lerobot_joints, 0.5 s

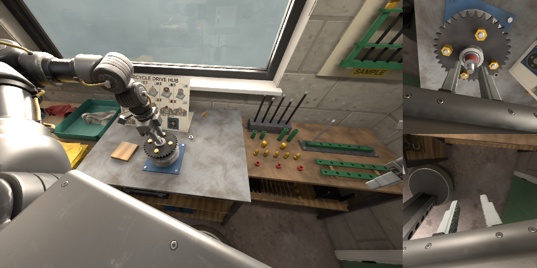R joints 135 51 -125 123 -77 23 124, 430 -360 251, 0 0 -100, 54 -84 0, 39. L joints 114 63 -112 133 -72 8 -90, 397 338 159, 6 -17 -98, 94 35 0, 33. Torso joints 761. Base. Head 22 49. Camera 122 30 604, 61 25 -75, 38 -92 0
{"right_j1.pos": 134.8, "right_j2.pos": 50.5, "right_j3.pos": -124.7, "right_j4.pos": 123.2, "right_j5.pos": -76.8, "right_j6.pos": 23.2, "right_j7.pos": 124.0, "right_grip.pos": 35, "left_j1.pos": 113.8, "left_j2.pos": 63.4, "left_j3.pos": -111.7, "left_j4.pos": 133.5, "left_j5.pos": -72.0, "left_j6.pos": 7.8, "left_j7.pos": -89.7, "left_grip.pos": 30, "t1.pos": 760.6, "forward.pos": 0.0, "left.pos": 0.0, "turn_left.pos": 0.0, "pan.pos": 22.4, "tilt.pos": 48.8}

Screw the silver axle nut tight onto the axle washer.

{"right_j1.pos": 134.7, "right_j2.pos": 50.4, "right_j3.pos": -124.8, "right_j4.pos": 123.0, "right_j5.pos": -76.8, "right_j6.pos": 23.3, "right_j7.pos": 123.8, "right_grip.pos": 35, "left_j1.pos": 119.1, "left_j2.pos": 55.8, "left_j3.pos": -114.7, "left_j4.pos": 126.7, "left_j5.pos": -71.4, "left_j6.pos": 13.3, "left_j7.pos": -68.1, "left_grip.pos": 30, "t1.pos": 760.5, "forward.pos": 0.0, "left.pos": 0.0, "turn_left.pos": 0.0, "pan.pos": 22.4, "tilt.pos": 48.8}
